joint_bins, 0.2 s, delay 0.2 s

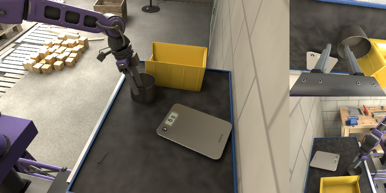R joints -34 23 4 92 -16 53 46, 491 308 81, 30 0 -95, 0 100 -1, 40. Torso joints 87. Camera 679 -304 621, -19 71 -68, 97 24 -2

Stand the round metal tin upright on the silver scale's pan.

128 129 128 129 128 126 128 127 128
